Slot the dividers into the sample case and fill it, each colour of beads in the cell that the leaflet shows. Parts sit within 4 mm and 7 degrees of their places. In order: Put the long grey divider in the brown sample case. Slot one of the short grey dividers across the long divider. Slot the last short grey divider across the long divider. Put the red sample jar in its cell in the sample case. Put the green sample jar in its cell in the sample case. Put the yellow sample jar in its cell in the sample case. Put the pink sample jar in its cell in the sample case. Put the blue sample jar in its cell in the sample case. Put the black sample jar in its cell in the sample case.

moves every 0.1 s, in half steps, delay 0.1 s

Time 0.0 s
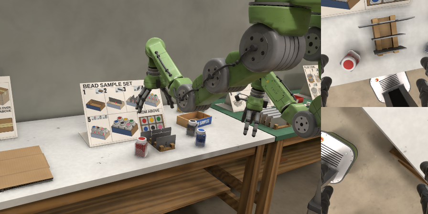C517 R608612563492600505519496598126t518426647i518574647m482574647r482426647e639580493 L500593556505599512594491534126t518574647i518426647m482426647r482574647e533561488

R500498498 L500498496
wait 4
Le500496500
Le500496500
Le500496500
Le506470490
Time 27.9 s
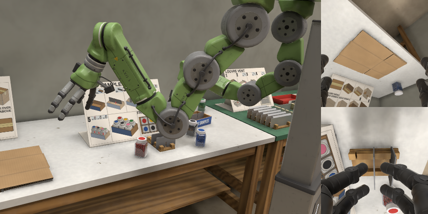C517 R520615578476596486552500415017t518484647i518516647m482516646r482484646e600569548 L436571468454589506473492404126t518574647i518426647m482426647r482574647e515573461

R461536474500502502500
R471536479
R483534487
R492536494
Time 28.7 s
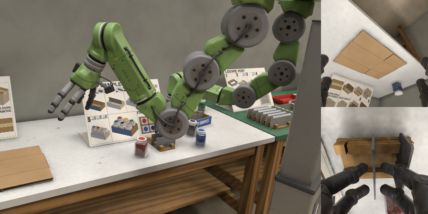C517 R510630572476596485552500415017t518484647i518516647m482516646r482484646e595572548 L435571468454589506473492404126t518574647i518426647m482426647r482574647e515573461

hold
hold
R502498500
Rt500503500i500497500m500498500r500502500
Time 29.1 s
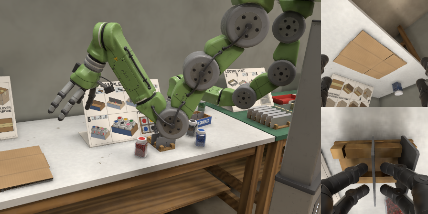C517 R510632572476596486552500414017t518484647i518516647m482516646r482484646e595572548 L435571468454589506473492404126t518574647i518426647m482426647r482574647e515573461

Rt500505500i500495500m500496500r500504500
Rt500505500i500495500r500504500
Rt500505500i500495500m500496500r500504500
Rt500505500i500495500m500496500r500504500
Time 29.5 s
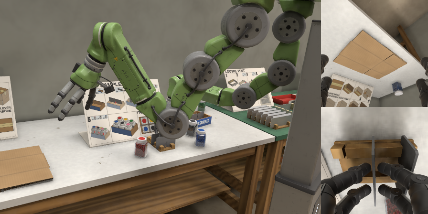C517 R510632572476596486552500414007t518489647i518512647m482513646r482487646e595572548 L435571468454589506473492404126t518574647i518426647m482426647r482574647e515573461

Rt500505500i500495500m500496500r500504500
Rt500505500i500495500m500496500r500504500
Rt500500499i500499499m500495500r500505500
Rt500500499i500500499m500499500r500505500
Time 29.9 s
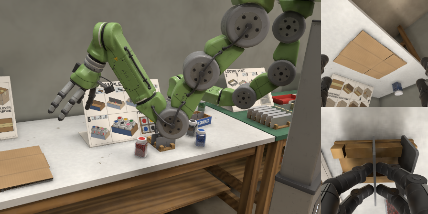C517 R510632572476596486552500414000t518493647i518509648m482509647r482492647e595572548 L435571468454589506473492404126t518574647i518426647m482426647r482574647e515573461

Rt500510496i500486494m500489495r500511495
R504498500t500519491i500474487m500478487r500521487
R504486500t500524487i500467480m500469480r500529481
R502468500
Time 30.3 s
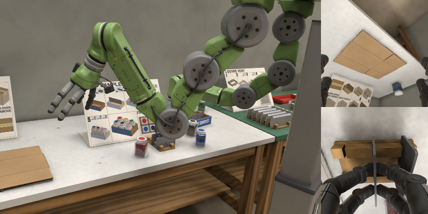C517 R510632572476596486552500414000t518494647i518507647m482507646r482494646e595572548 L435571468454589506473492404126t518574647i518426647m482426647r482574647e515573461

R502446500t500522487
R502432500m500471482
R506424504500502500500
R510426510500504500500
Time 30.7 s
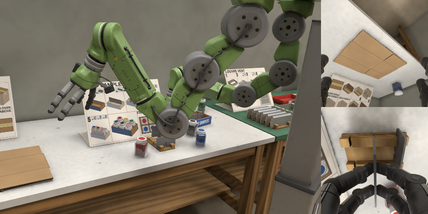C517 R510621572475596486552501414000t518494646i518507647m482507646r482494646e595571548 L435571468454589506473492404126t518574647i518426647m482426647r482574647e515573461

R517426527500512500500
R524428541500520498500
R536428558498528498500
R543428570498534500500
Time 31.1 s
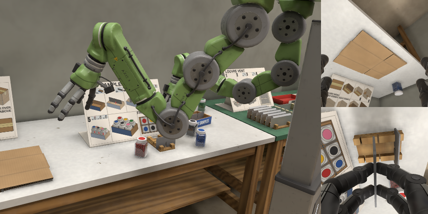C517 R513606578474596489542501409000t518495646i518507647m482507646r482494646e595567549 L435571468454589506473492404126t518574647i518426647m482426647r482574647e515573461

R551432580500538500500
R555440582500540498500
R561452583500540498500
R565464585500540498500e515480521
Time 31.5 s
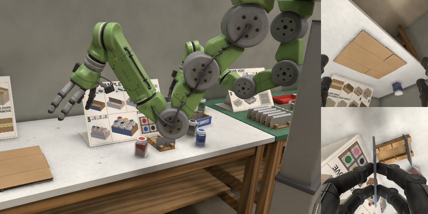C517 R523593594472596496517500401000t518495646i518507647m482507646r482494646e597564553 L435571468454589506473492404126t518574647i518426647m482426647r482574647e515573461

R570478587500540498500
R574488587500542500500
R575506585500540500500
R571518585500540498500
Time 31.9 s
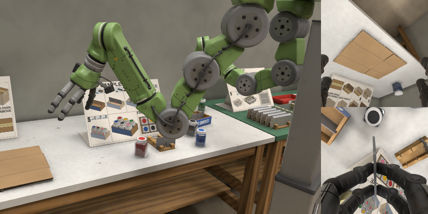C517 R537589612471596503488500401000t518495646i518507647m482507646r482494646e601561557 L435571468454589506473492404126t518574647i518426647m482426647r482574647e515573461

R565532585500540498500
R559540585502540498500
R553550582502540500500
R551556582502540500500
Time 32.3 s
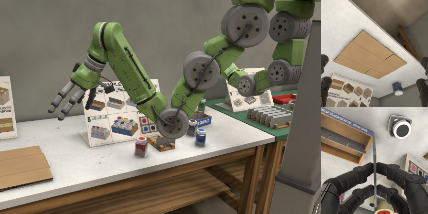C517 R550596630474596510461500408000t518495646i518507647m482507646r482494646e604564562 L435571468454589506473492404126t518574647i518426647m482426647r482574647e515573461

R547562582502540500500
R545564580502540500500
R539562572502536500500
R533556563502530500500
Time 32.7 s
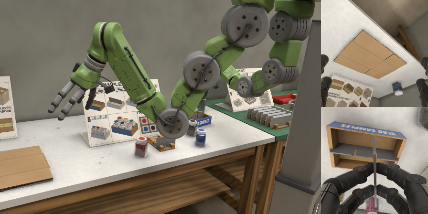C517 R560609647478596517437499423000t518495646i518507647m482507646r482494646e605567568 L436571468454589506473492404126t518574647i518426647m482426647r482574647e515573461

R522542547502524500500
R515528531502516500500
R507514512502508500500
hold
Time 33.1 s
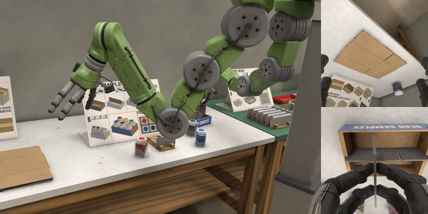C517 R564617656481596520426499433000t518495646i518507647m482507646r482494646e606567573 L436571468454589506473492404126t518574647i518426647m482426647r482574647e515573461

hold
R502498498502500500500
hold
hold
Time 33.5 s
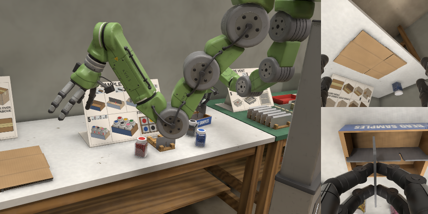C517 R564617656481596521425500433000t518495646i518507647m482507646r482494646e606567572 L436571468454589506473492404126t518574647i518426647m482426647r482574647e515573461

R498502500
R498506502498500502500
R498510502
R500510500
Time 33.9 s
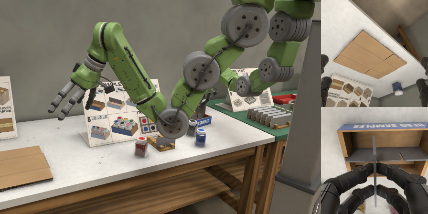C517 R564618657481596520425499433000t518495646i518507647m482507646r482494646e606567573 L436571468454589506473492404126t518574647i518426647m482426647r482574647e515573461

R502510498500500502500
R502510500
R502510500
R502510500
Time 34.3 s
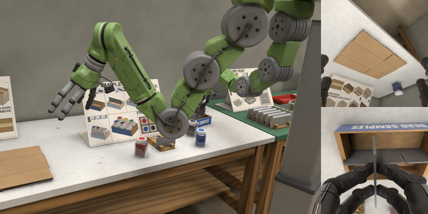C517 R563621657480596520425498433000t518495646i518507647m482507646r482494646e606568573 L436571468454589506473492404126t518574647i518426647m482426647r482574647e515573461

R502510498
R502512498
R502510498
R502510498
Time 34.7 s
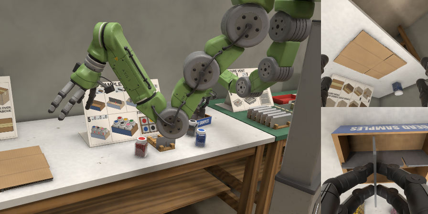C517 R563623657480596520425498433000t518495646i518507647m482507646r482494646e606568573 L436571468454589506473492404126t518574647i518426647m482426647r482574647e515573461

R502510498
R502512498
R502510500
R502510500
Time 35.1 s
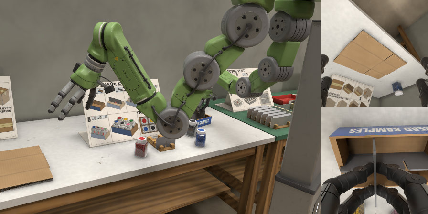C517 R563626657480596520425498433000t518495646i518507647m482507646r482494646e606569573 L436571468454589506473492404126t518574647i518426647m482426647r482574647e515573461

R502510498
R502510498
R502510498
R502510500
